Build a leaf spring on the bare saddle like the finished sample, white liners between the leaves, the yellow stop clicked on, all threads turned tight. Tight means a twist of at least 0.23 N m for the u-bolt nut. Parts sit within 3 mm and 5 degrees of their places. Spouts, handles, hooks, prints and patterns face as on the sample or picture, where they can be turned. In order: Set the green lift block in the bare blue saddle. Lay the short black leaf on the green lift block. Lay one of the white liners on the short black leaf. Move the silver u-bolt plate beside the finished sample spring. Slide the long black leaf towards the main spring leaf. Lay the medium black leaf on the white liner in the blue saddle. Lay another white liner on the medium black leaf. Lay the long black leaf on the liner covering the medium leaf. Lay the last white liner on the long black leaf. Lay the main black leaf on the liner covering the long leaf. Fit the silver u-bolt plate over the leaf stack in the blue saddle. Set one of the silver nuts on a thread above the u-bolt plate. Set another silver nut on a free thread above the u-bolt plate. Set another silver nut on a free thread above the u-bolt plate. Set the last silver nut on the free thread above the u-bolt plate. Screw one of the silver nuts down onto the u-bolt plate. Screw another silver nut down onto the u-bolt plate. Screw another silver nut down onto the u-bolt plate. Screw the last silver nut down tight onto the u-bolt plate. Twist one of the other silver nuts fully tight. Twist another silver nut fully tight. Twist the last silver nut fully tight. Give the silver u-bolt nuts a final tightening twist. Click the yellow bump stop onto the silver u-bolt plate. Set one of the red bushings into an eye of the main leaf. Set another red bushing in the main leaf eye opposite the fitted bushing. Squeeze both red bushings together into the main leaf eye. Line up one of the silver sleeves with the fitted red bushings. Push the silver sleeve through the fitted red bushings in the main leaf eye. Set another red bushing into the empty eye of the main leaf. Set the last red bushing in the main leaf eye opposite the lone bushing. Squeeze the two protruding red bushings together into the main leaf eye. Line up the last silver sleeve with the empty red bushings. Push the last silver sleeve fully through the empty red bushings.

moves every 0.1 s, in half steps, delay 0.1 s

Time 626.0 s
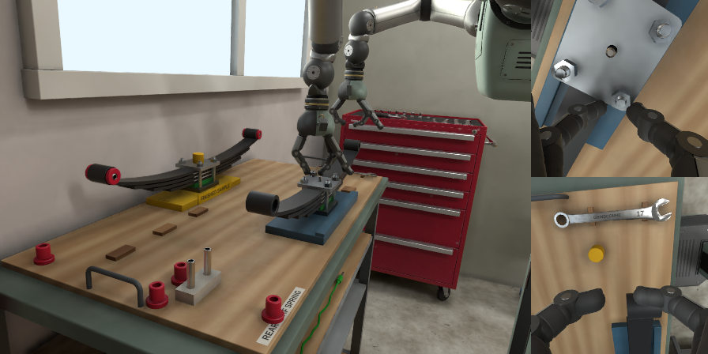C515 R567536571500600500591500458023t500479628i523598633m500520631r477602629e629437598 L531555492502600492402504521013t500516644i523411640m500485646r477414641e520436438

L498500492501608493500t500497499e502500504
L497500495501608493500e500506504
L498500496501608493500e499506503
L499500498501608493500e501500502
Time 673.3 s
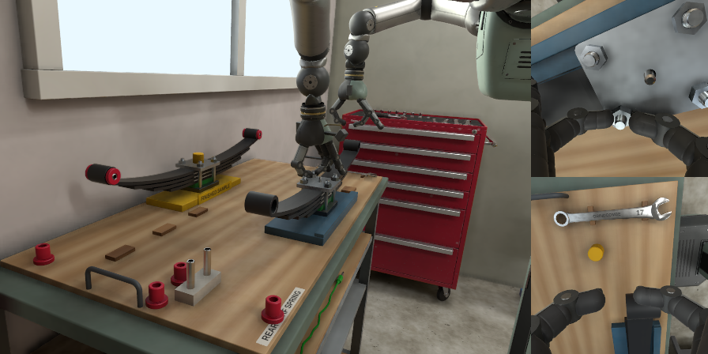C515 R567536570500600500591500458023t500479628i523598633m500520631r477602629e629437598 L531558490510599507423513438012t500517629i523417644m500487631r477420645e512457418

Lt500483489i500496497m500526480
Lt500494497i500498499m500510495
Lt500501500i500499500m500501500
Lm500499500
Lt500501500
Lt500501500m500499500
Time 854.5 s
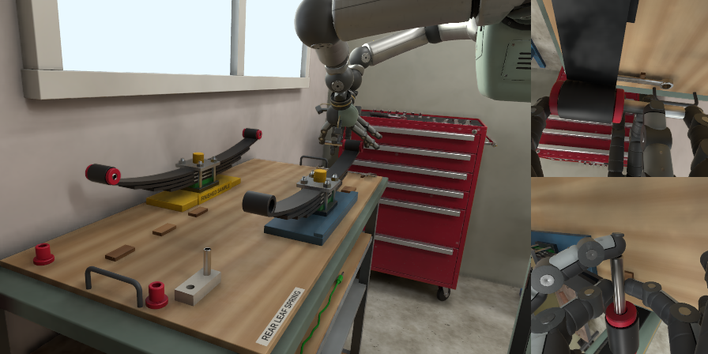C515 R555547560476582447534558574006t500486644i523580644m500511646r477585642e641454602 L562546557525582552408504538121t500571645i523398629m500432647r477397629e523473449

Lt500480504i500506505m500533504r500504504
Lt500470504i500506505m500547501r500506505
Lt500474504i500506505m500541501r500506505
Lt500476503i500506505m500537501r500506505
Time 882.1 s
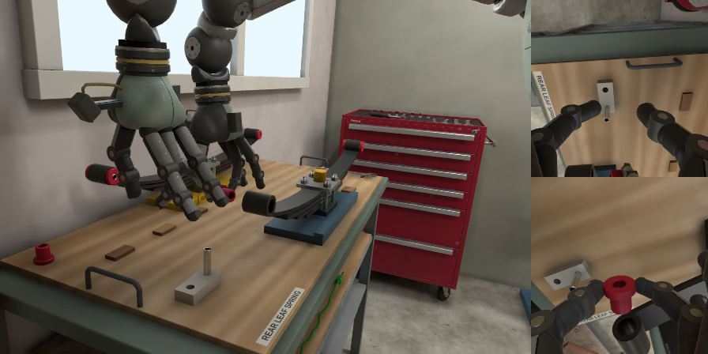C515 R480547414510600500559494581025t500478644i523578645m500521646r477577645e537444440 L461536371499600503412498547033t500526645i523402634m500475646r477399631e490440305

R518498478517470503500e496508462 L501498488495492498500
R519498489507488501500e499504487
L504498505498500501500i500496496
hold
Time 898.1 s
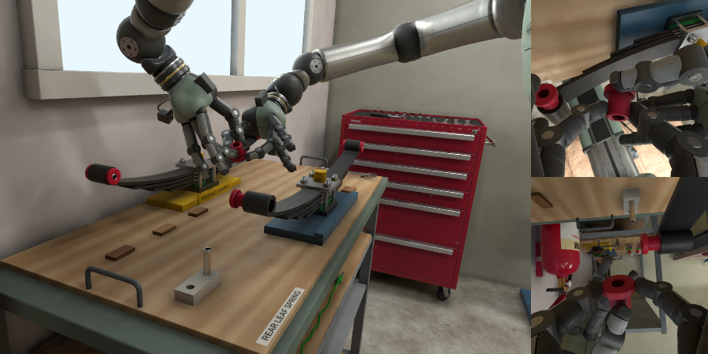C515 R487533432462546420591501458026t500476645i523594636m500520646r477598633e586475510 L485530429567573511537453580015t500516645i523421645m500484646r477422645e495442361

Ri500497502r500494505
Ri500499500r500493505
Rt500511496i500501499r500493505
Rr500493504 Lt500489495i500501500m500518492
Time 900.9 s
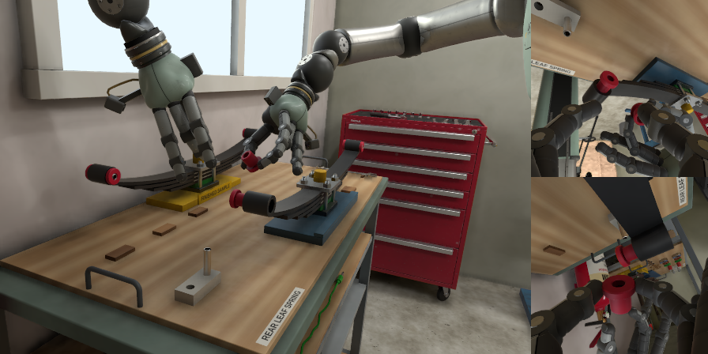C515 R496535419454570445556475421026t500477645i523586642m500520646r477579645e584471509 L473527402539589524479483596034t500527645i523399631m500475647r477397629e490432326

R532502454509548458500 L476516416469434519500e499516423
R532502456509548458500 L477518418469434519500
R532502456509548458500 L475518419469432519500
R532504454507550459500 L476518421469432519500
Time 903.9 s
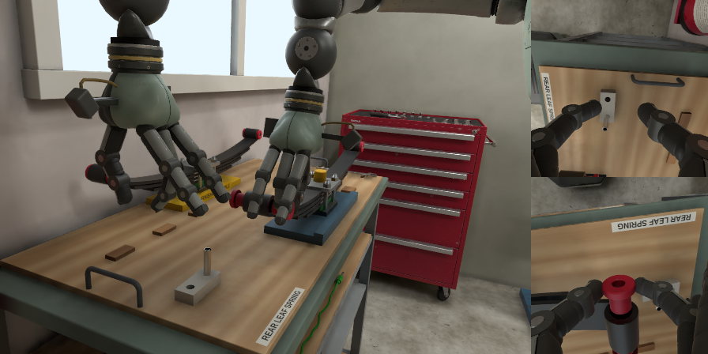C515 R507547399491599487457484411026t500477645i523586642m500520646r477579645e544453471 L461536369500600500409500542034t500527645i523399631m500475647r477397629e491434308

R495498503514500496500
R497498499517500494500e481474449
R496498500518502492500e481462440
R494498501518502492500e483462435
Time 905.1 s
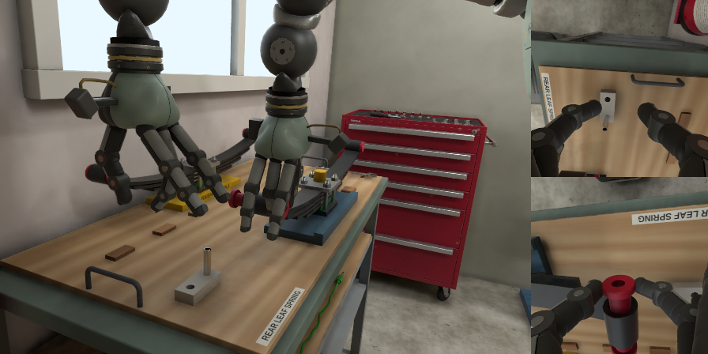C515 R506547399502599512456512411026t500477645i523586642m500520646r477579645e538443447 L461536369501600500409500542034t500527645i523399631m500475647r477397629e491434308

Rt500509497i500502499m500487496r500499500
Rt500503499i500501500m500495499
Rt500499500m500501500r500501500
Rr500501500
Rt500499500
Rt500499500m500500499
Rt500497500i500502499m500503500r500501499
Rt500493500i500506496m500508500r500508496
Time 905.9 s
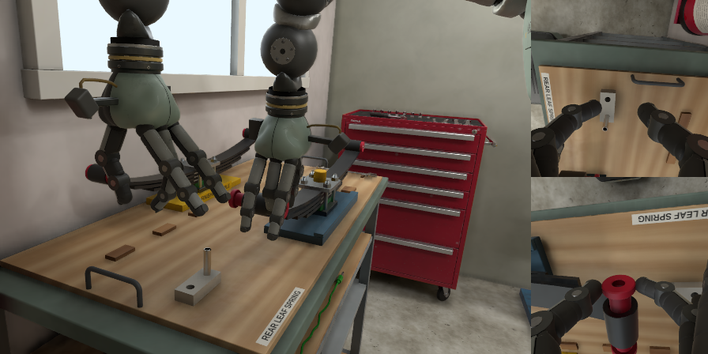C515 R506547399502599512456512411031t500474645i523586642m500523646r477579645e538443447 L461536369500600500409500542034t500527645i523399631m500475647r477397629e491434308

Rt500493500i500510493r500515491
Rt500496500i500507495m500505500r500516490
Ri500506496r500515490
Ri500505496r500510493
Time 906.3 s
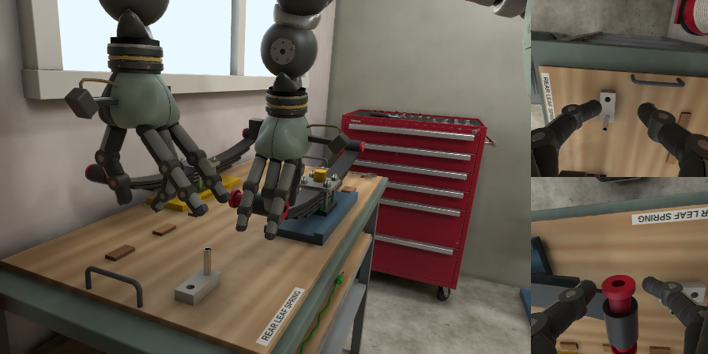C515 R506547399502599512456512411043t500469645i523595636m500530647r477596635e538443447 L461536369500600500409500542034t500527645i523399631m500475647r477397629e491434308

R504496503i500508493r500506495
R502480504500490500500
R497462504499476498500t500499500i500504497m500501500r500502498e507466501
R494464507496458497500t500495500i500504496m500505500e510464507
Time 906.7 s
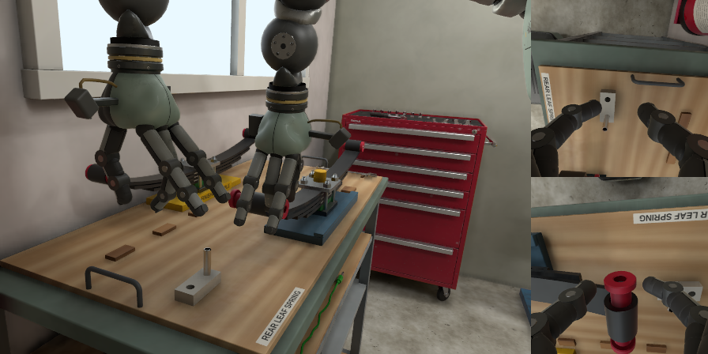C515 R505543399502599512465512407044t500469645i523599632m500530647r477601630e539439447 L461536369501600500409500542034t500527645i523399631m500475647r477397629e491434308

R491478509495440498500t500492500m500508500e510472511
R489484510495430498500t500489500m500511500e509474509
R487484510495428498500t500488500m500512500e509476509
R488486512494430496500t500487500m500512500e509478509
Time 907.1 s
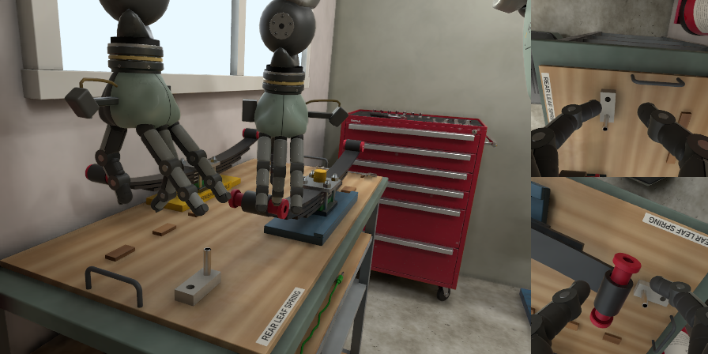C515 R502539401498600508514508401064t500459645i523602629m500541647r477602629e541433450 L461536369500600500409500542034t500527645i523399631m500475647r477397629e491434308

R487486510494430496500t500487500m500512500e511476508
R487486510495428498500t500487500m500511500
R489486510495430498500t500487500m500511500
R487486510494430496500t500487500m500512500
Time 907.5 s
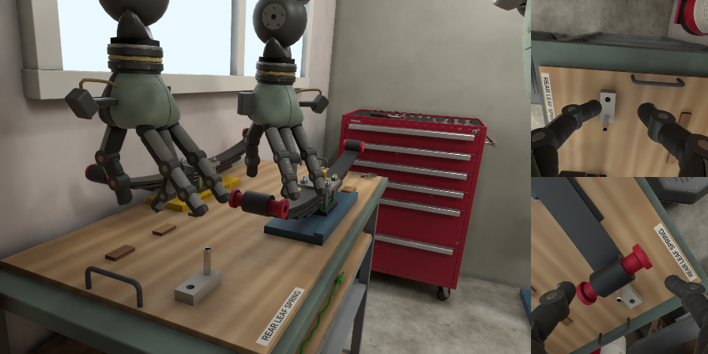C515 R499536403498600503563504422092t500445645i523602629m500554647r477602629e543428451 L461536369501600500409500542034t500527645i523399631m500475647r477397629e491434308

R487488510494432496500t500490500
R491504509495444498500
R496522506497462499500
R500520504498482501500e495508494
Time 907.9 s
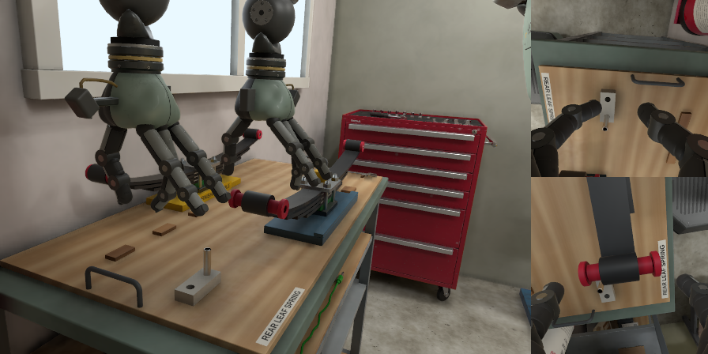C515 R496538405500600499589500454109t500436645i523602629m500563647r477602629e544427452 L461536369500600500409500542034t500527645i523399631m500475647r477397629e491434308

hold
R503498501500500500500
R504498500
R504500500
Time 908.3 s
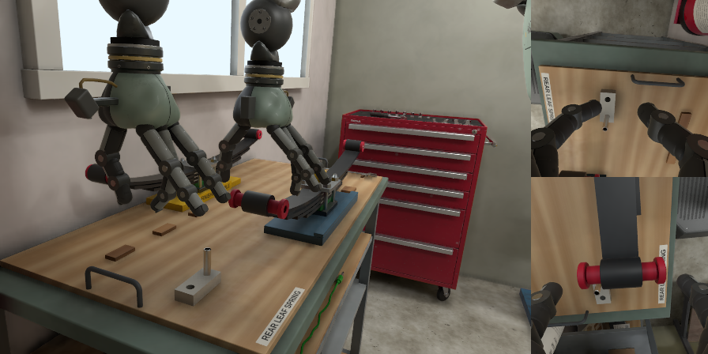C515 R496539405500600499590500456110t500435645i523602629m500563647r477602629e544427451 L461536369500600500409500542034t500527645i523399631m500475647r477397629e491434308

R504510498
R505524496
R505532496
R505532496
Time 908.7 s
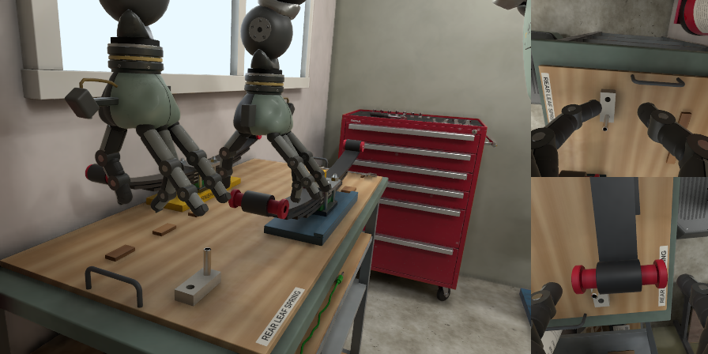C515 R496543404500600498590500456110t500435645i523602629m500563647r477602629e542430450 L461536369500600500409500542034t500527645i523399631m500475647r477397629e491434308

R504524498
R503514501
R504506503
hold
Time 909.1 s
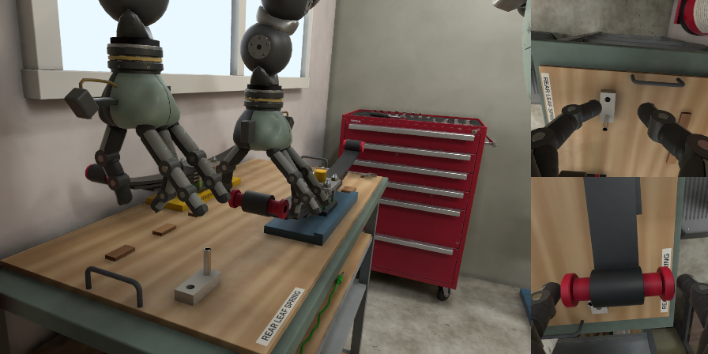C515 R496547404500600498590500456110t500435645i523602629m500563647r477602629e541433450 L461536369500600500409500542034t500527645i523399631m500475647r477397629e491434308

hold
Rt500502500
Rt500506500m500496500
Rt500509500m500493500
Rt500511500m500490500
Rm500489500
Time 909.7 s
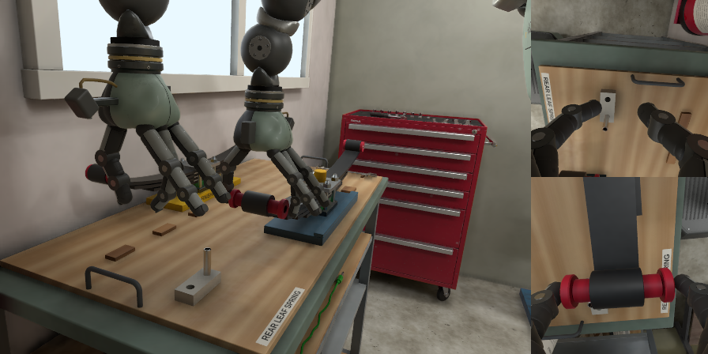C515 R497547404500600498590500456096t500442645i523602629m500556647r477602629e541433450 L461536369500600500409500542034t500527645i523399631m500475647r477397629e491434308

Rt500506500m500489500
Rt500493500m500489500
Rt500503501i500499501m500489500r500499501
Rt500520501i500496503m500469497r500495504
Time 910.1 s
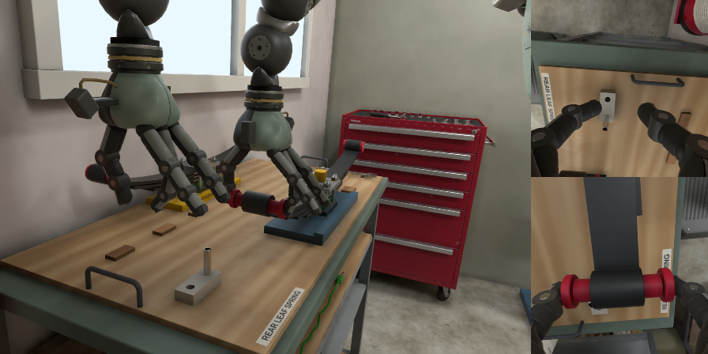C515 R497547404500600498590500456090t500441645i523602629m500549647r477602629e541433450 L461536369500600500409500542034t500527645i523399631m500475647r477397629e491434308

Rt500539497i500494505m500450488r500494505
Rt500543494i500494505m500443481r500494505
Rt500541493i500494505m500443477r500494505
R503500501501500502500t500545486i500494505m500449476r500493505
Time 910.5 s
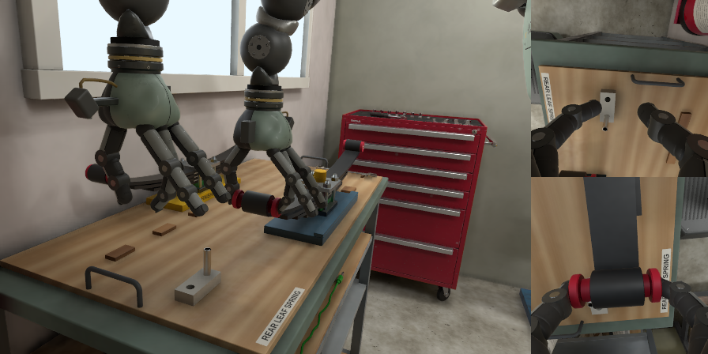C515 R497547404500600498590499456054t500458646i523596634m500529645r477596635e541433450 L461536369501600500409500542034t500527645i523399631m500475647r477397629e491434308

Rt500542485i500493504m500454476r500493505
Rt500541483i500493504m500450472r500493504
Rt500540484i500493504m500449472r500493504
Rt500538485i500493504m500448471r500493504
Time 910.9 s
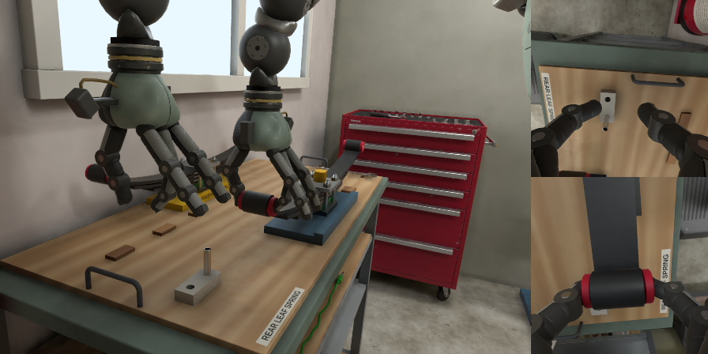C515 R496547404501600498590498456047t500465644i523588640m500530645r477587641e541433450 L461536369501600500409500542034t500527645i523399631m500475647r477397629e491434308

Ri500494503r500493504
Ri500494503r500494503
Ri500495503
Rr500497501
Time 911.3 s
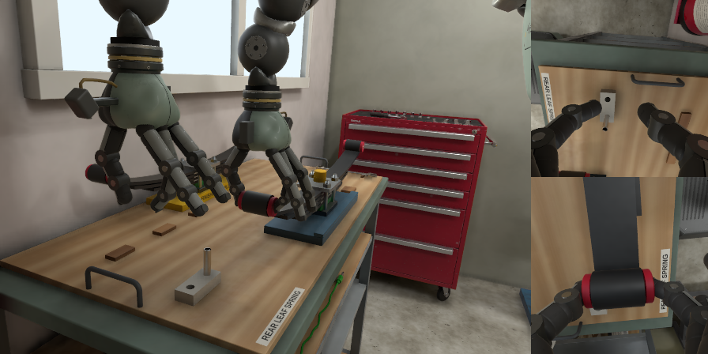C515 R496547404501600498590498456047t500465644i523581643m500530646r477580644e541433450 L461536369501600500409500542034t500527645i523399631m500475647r477397629e491434308

Ri500497502r500498501
hold
hold
hold
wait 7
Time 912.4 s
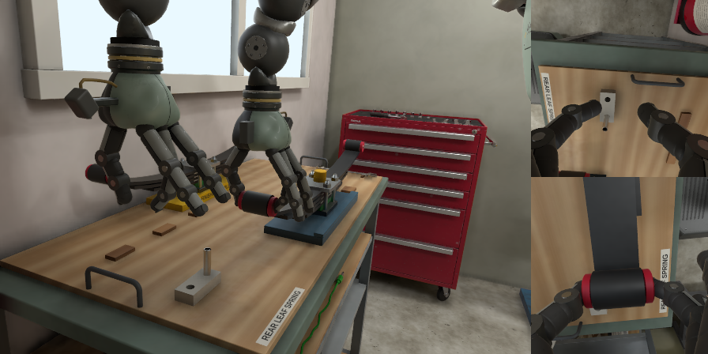C515 R496547404501600498590498456047t500465644i523578645m500530646r477578645e541433450 L461536369501600500409500542034t500527645i523399631m500475647r477397629e491434308

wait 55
Rt500531490m500455480
Rt500512497m500481495
Rt500499500m500500501
Rm500501500
hold
Rt500500499m500502500
Rt500498500m500503500
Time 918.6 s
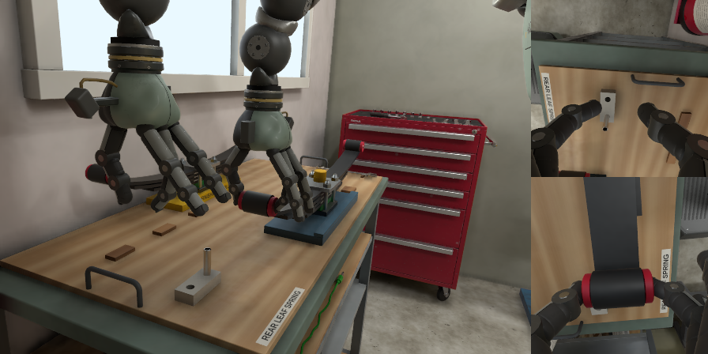C515 R497547404500600498590499456051t500462644i523578645m500531646r477578645e541433450 L461536369500600500409500542034t500527645i523399631m500475647r477397629e491434308

Rt500494500i500507496m500510501r500507496
Rt500490501i500514492m500515501r500514492
Rt500490500i500516491m500515500r500514492
Rt500495500i500516490m500507500r500513491
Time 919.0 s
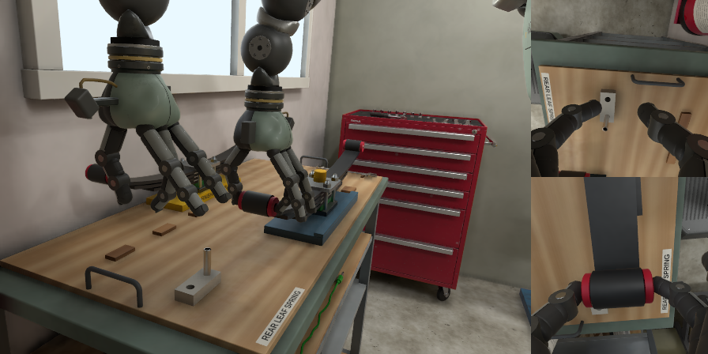C515 R496547404499600499590500456068t500456645i523587641m500542647r477587640e541433450 L461536369500600500409500542034t500527645i523399631m500475647r477397629e491434308

R503498501t500499500i500512491m500501500r500511492
R503494501r500509493 L505498502t500498500i500498498m500501500
R504472503i500504496 L512506512t500495500m500505500
R505446511r500504497 L520516524t500495499i500499499m500506499r500501501
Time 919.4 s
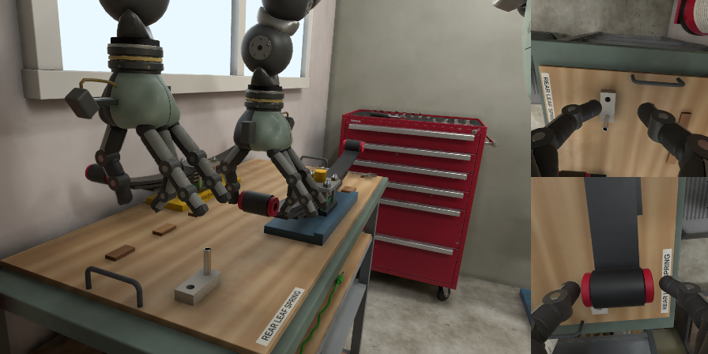C515 R497546404499600499590500456074t500453645i523600631m500545646r477599632e542431450 L461536370500600500409500541033t500526645i523399631m500476647r477397629e491434309

R514450540i500502498 L530528541t500499500i500498498m500501500r500501500
R527470571e528468551 L540536557t500499500m500501500r500501500
R532488593 L547544568t500494498i500499499m500508497r500502501
R533494599 L551546571t500499500i500497498m500501500r500499499
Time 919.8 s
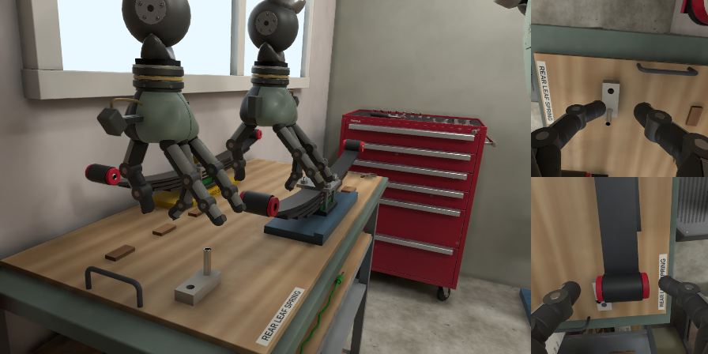C515 R500538414499600499590500456074t500453645i523602629m500545646r477603629e548424461 L468543379501600500409501541026t500523645i523400631m500479646r477399630e488439318

R534498601 L547544562t500497499i500498498m500504499
R533498599502498499500e540506576 L539536550501500502500t500501501i500497497m500497502r500498499
R533496599e544512579 L529526535r500500501
R536496600e549520581 L519514522i500499499m500497501r500500501
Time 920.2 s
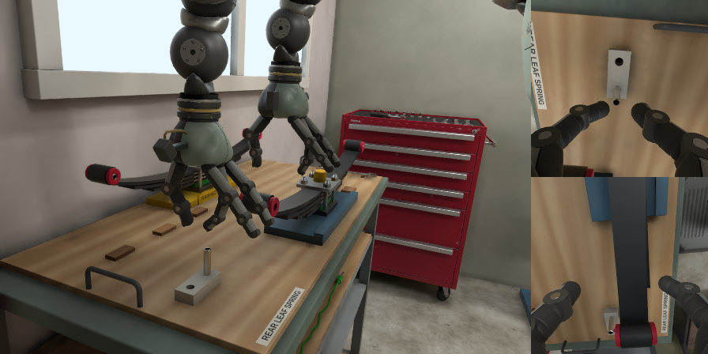C515 R507537437499600499590501457074t500453645i523602629m500545646r477603629e558424479 L477553392500600500409500541021t500521644i523398630m500482646r477397629e487444329

R535496598e552528579 L510504511
R534498601e556530573
R531498600e558524563 Lr500499499
R533498599501500497500e558528557
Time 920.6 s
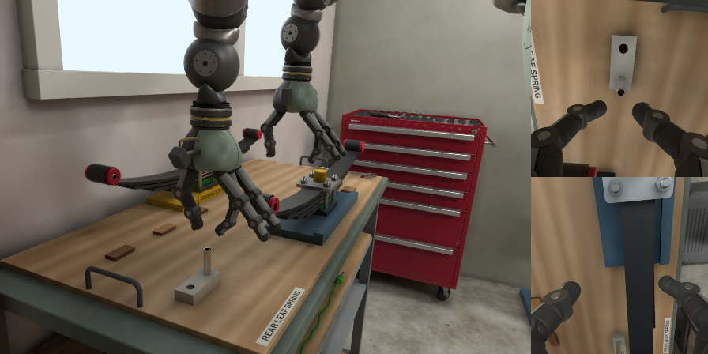C515 R514537460499600499590501457074t500453645i523602629m500545646r477603629e572429496 L479554394500600500409500541024t500521645i523397629m500480647r477399630e487445330

R535496598e558530553 L501498497
R532496597e557528546
R533496599
R532496597
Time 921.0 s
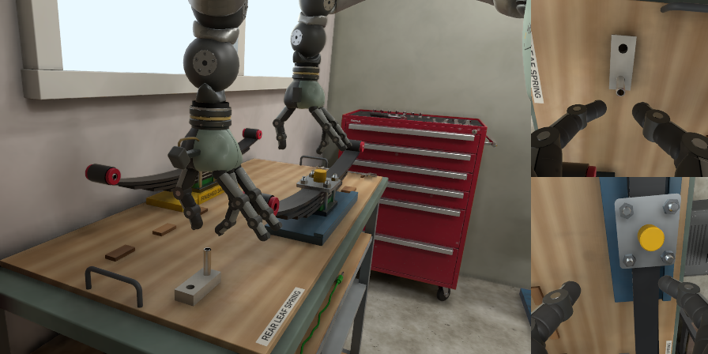C515 R521537482500600499590500457074t500453645i523602629m500545646r477603629e586434507 L479554394500600500409500541024t500522645i523397629m500480647r477399630e487445330

R532496597
R532496597
R532496597502500499500
R532496597e534518515
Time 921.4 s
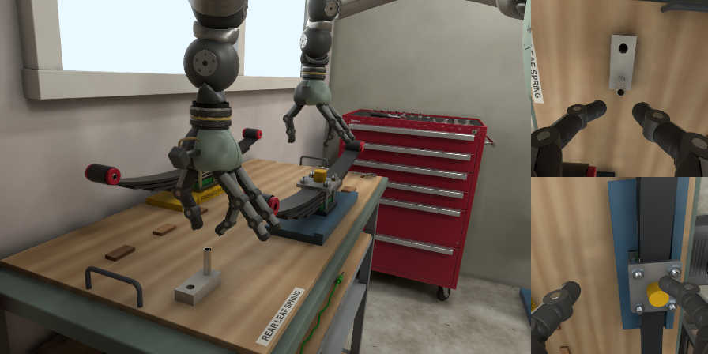C515 R527536501500600499590500457074t500453645i523602629m500545646r477603629e595436511 L479554394500600500409500541024t500522645i523397629m500480647r477399630e487445330

R531496596
R532496597
R530496588
R525496572
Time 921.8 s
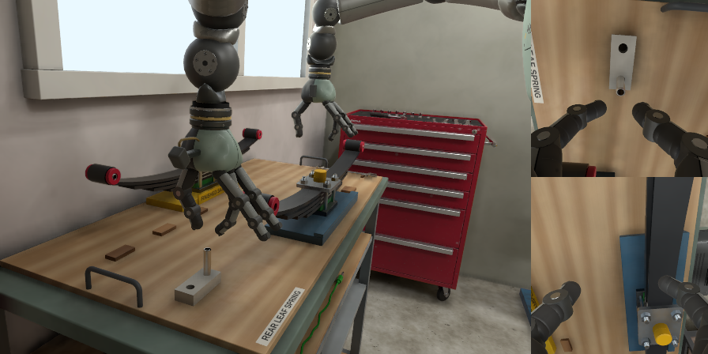C515 R534536524500600499590500457074t500453645i523602629m500545646r477603629e603439514 L479554394500600500409500541024t500522645i523397629m500480647r477399630e487445330

R517496551
R512496530502498499500
R506496513
hold
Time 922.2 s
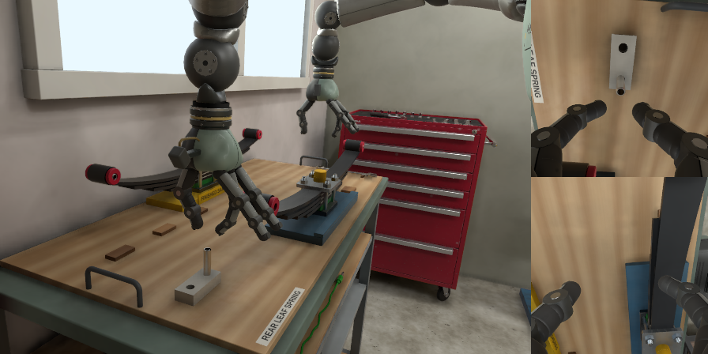C515 R538536537500600499591499458074t500453645i523602629m500545646r477603629e604440515 L479554394500600500409500541024t500522645i523397629m500480647r477399630e487445330

hold
hold
hold
R500498496
R498498492 L500500496
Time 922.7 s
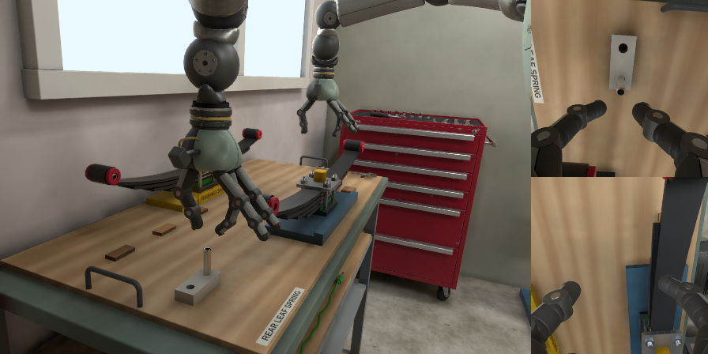C515 R538536537500600500591500458074t500453645i523602629m500545646r477603629e604440515 L479554394500600500409500541024t500522645i523397629m500480647r477399630e487445330

L499500494
hold
hold
hold
L501504497
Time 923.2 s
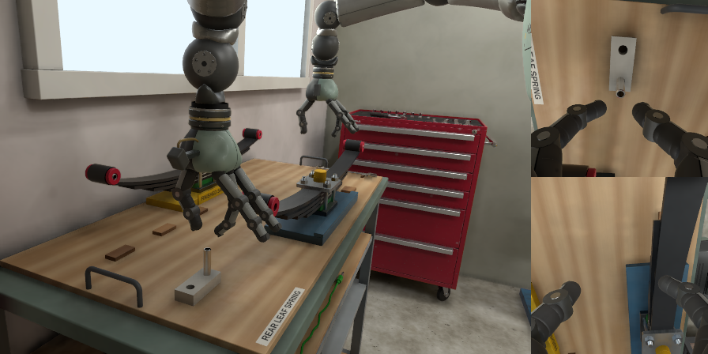C515 R537536537500600500591500458074t500453645i523602629m500545646r477603629e604440515 L478554394500600500409500541024t500522645i523397629m500480647r477399630e487445330

L501510497
L501518497e500508513
L501524497
L501528497
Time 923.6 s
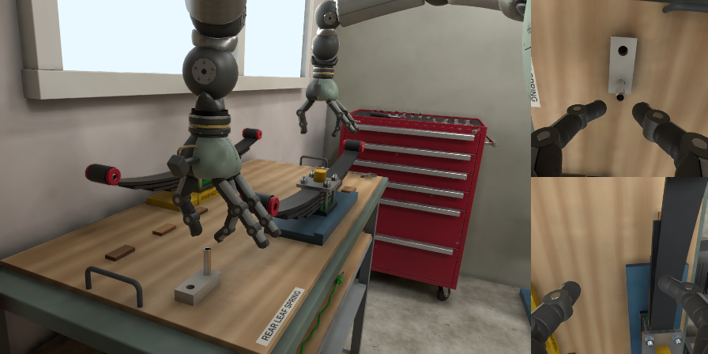C515 R537536537500600500591500458074t500453645i523602629m500545646r477603629e604439515 L478557394500600500409500541024t500522645i523397629m500480647r477399630e487446331

L502532499
L501528497
L501522497
L503514496
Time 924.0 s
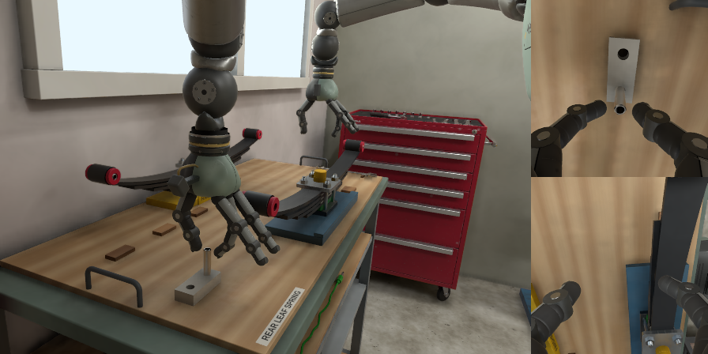C515 R537536537500600500591500458074t500453645i523602629m500545646r477603629e604439515 L478564394500600500409500541024t500521645i523397629m500480647r477399630e486451332

L501508497
hold
L501500497
Lt500498500m500502500r500499499
Lt500495500m500505500
Lt500495500m500505500
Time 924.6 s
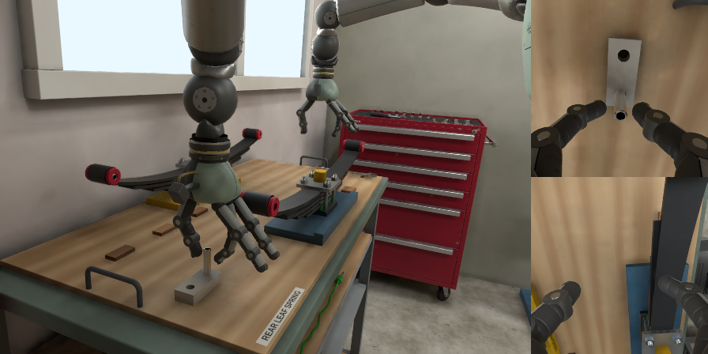C515 R537536537500600500591500458074t500453645i523602629m500545646r477603629e604439515 L478566394500600500409500541023t500521645i523397629m500481647r477399630e486452333

Lt500495500m500505500
Lt500495500m500505500
Lt500495500m500505500
Lt500495500m500505500
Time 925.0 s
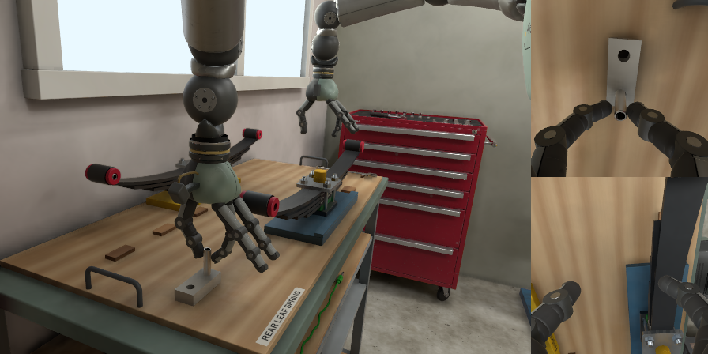C515 R537536537500600500591500458074t500453645i523602629m500545646r477603629e604439515 L478566394500600500409500541011t500515645i523397629m500487647r477399631e486452333

Lt500499499m500502499
Lt500496498i500502502m500508496r500499499
Lt500492496i500506505m500514493r500503502
Lt500489496m500516493r500506505
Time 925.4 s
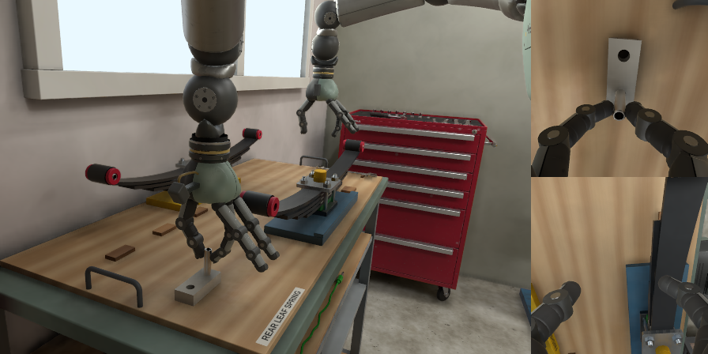C515 R537536537500600500591500458074t500453645i523602629m500545646r477603629e604439515 L478566394500600500409500541008t500514645i523398630m500488646r477400631e486452333

Lt500490496i500506505r500507505
Lt500490496i500506505r500505504
Li500507505r500504503
Li500507505
